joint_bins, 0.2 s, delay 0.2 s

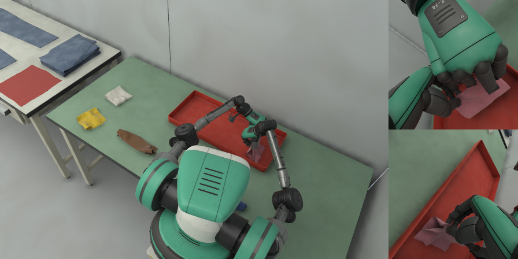R joints 79 5 -50 71 60 -88 -46, 596 48 106, 25 -23 -94, 0 97 -24, 0, tips 15 40 124, 23 53 125, 6 52 125, -10 43 56, -22 42 51. L joints 89 16 -62 39 111 -74 -78, 678 47 105, 12 -25 -96, 0 97 -25, 0, tips 16 -35 124, 24 -50 125, 6 -47 125, -10 -43 56, -22 -42 51. Torso joints 185. Base. Camera -342 -210 1274, 55 36 -76, 57 -82 3

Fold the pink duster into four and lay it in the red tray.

129 122 124 121 125 130 128 0 128 128 128 128 128 128 128 128 128 128 128 128 128 128 128 124 131 132 127 131 127 121 0 128 128 128 128 128 128 128 128 128 128 128 128 128 128 128 128 128 128 128
